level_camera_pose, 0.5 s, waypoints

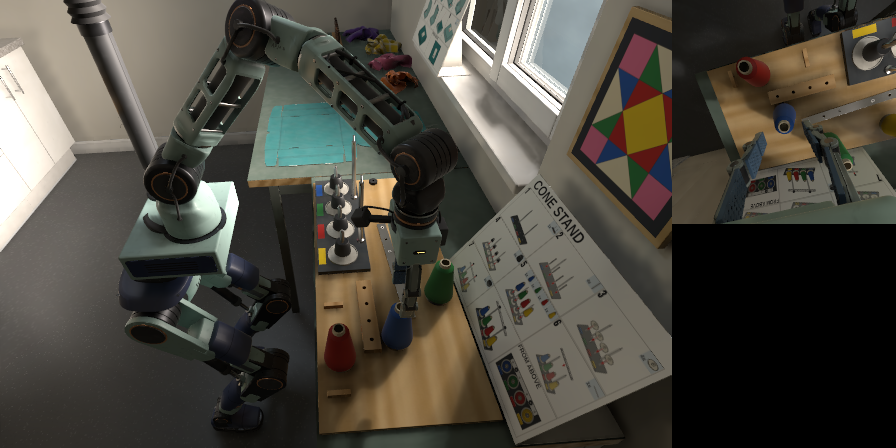R 105 554 421, -1 100 -1, -6 1 100, 64. Base. Camera 727, -2 67 74, 100 3 0
R526639355499600499494501600064 B500500500

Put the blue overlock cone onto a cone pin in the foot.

R526653355
